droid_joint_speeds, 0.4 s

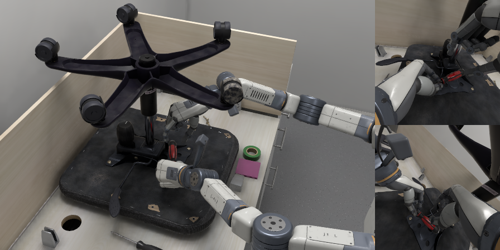R joints 75 28 -50 58 77 -57 -20, 656 -118 207, 24 19 -95, 75 59 31, 27, tips 15 18 124, 15 76 125, 6 44 74, -10 41 65, -22 39 60. L joints 85 10 -103 55 68 -21 91, 650 -84 121, 13 -72 -68, -98 -17 0, 0, tips 15 -40 124, 16 -53 125, 6 -44 68, -10 -41 61, -21 -40 55. Torso joints 481. Camera 344 779 1033, 23 -74 -63, -95 -32 3

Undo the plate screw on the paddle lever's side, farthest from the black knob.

[-0.16, 0.17, -0.09, 0.20, -0.50, 0.26, 0.67, 0.71, 0.000, 0.000, 0.000, 0.000, 0.000, 0.000, 0.000, 0.000, 0.000, 0.000, 0.000, 0.000, 0.000, 0.000, 0.000, 0.00, 0.00, 0.00, 0.00, 0.00, 0.00, 0.00, 1.00, 0.000, 0.000, 0.000, 0.000, 0.000, 0.000, 0.000, 0.000, 0.000, 0.000, 0.000, 0.000, 0.000, 0.000, 0.000, 0.000]
